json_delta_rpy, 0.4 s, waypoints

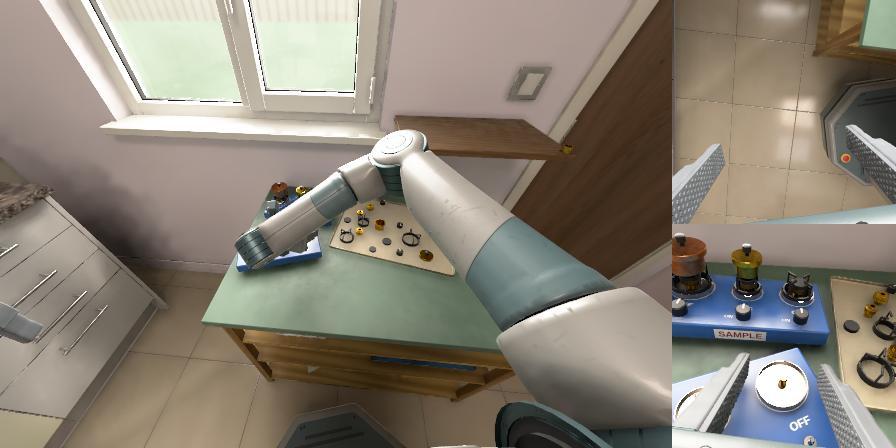R 656 7 842, 73 -36 -58, -44 -90 0, 72. L 331 467 1025, 0 0 -100, 0 -100 0, 128. Base. Head -10 43. Camera 136 -11 1353, 71 -12 -69, -17 -99 0

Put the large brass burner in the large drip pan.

{"right": {"position": {"x": 15.2, "y": -30.6, "z": 81.5}, "rotation": {"roll": 0.7, "pitch": 1.4, "yaw": 0.0}}, "left": {"position": {"x": -0.2, "y": 0.0, "z": 0.1}, "rotation": {"roll": 0.1, "pitch": -0.1, "yaw": 0.0}}, "base": {"forward": 0.0, "left": 0.1, "turn_left": 0.0}}
